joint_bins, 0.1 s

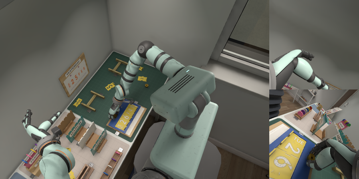R joints 89 44 -128 98 16 2 68, 413 -113 36, -2 -3 -100, 26 96 -3, 17, tips 13 23 104, 20 52 105, 5 53 105. L joints 60 97 -21 128 -120 51 -67, 452 203 587, 44 -85 -28, -89 -45 -1, 81, tips 13 10 103, 18 -89 104, 3 -89 105. Torso joints 320. Base. Camera 38 335 1196, 26 -49 -83, -88 -47 0

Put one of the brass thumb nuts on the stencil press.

128 128 128 128 128 128 128 43 127 120 130 128 132 129 128 133 130 128 128 128 128 128 128 128 255 128 128 128 128 128 128 128 128 128 128 128 128 128
